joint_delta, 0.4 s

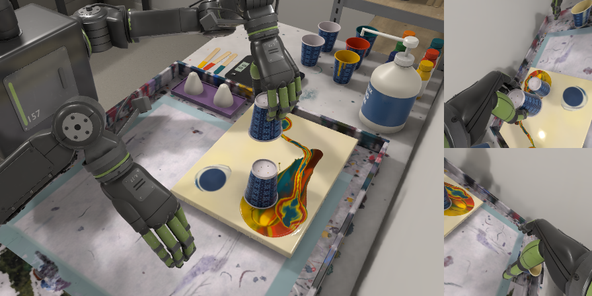R joints 88 34 -59 99 -121 100 -127, 546 -147 184, 0 0 -100, 100 0 0, 96, tips 15 -12 123, 21 106 124, 4 106 125, -13 107 122, -28 104 102. L joints 94 39 -58 84 81 -90 8, 560 187 230, 1 5 -100, -83 56 2, 44, tips 16 -15 125, 21 -73 125, 5 -75 125, -12 -69 122, -28 -72 109. Torso joints 277. Base. Camera 825 -416 738, -38 62 -69, 84 54 2

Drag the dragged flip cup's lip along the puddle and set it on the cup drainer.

R500500499500499500500500 L445663566688587479514485t500492499i500504499m500503499r500500500l500500500 B500500500
